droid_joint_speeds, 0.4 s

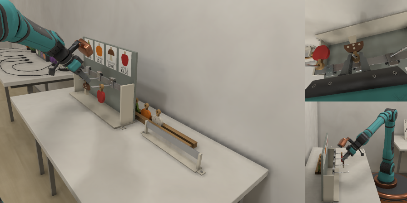R joints -36 4 103 -40 56 74, 700 321 945, 61 -22 -76, 33 94 0, 22. Camera -36 -448 1271, 81 45 -38, 50 -86 7

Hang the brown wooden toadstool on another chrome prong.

[0.02, 0.01, -0.01, 0.00, -0.01, -0.01, 1.00]
